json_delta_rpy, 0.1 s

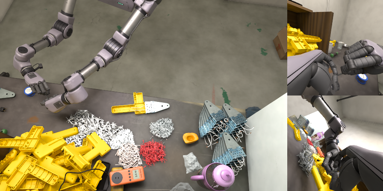R 686 -91 133, 52 54 -66, 5 75 65, 4, tips 15 33 108, 22 60 110, 5 43 74, -11 40 66, -27 38 59. L 696 -77 111, -15 -72 -68, -95 30 -10, 0, tips 16 -39 108, 21 -51 109, 5 -45 64, -12 -43 57, -28 -40 52. Base. Camera 898 546 1132, -40 -15 -91, -42 91 3

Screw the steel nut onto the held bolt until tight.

{"right": {"position": {"x": 0.1, "y": -0.1, "z": -0.9}, "rotation": {"roll": 5.9, "pitch": 7.0, "yaw": -7.4}}}
